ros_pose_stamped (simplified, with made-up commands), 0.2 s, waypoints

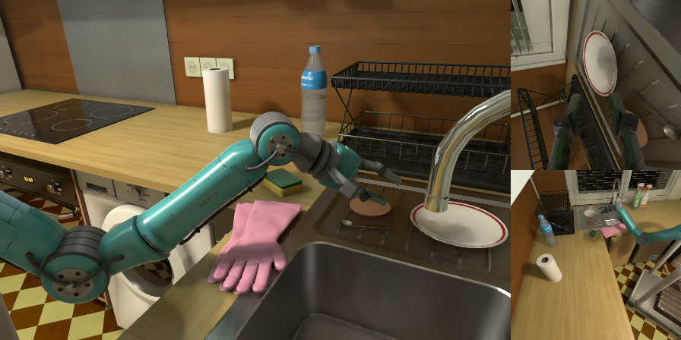R 1155 -100 116, 86 -10 -50, -49 6 -87, 34. Camera 773 -626 437, 23 88 -41, 96 -27 -4
pose: {position: {x: 1.1554, y: -0.0996, z: 0.1165}, orientation: {x: -0.575, y: 0.647, z: -0.375, w: 0.333}}
gripper: {position: 0.0335}

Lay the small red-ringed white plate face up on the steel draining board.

pose: {position: {x: 1.1444, y: -0.0980, z: 0.1377}, orientation: {x: -0.575, y: 0.647, z: -0.374, w: 0.333}}
gripper: {position: 0.0653}
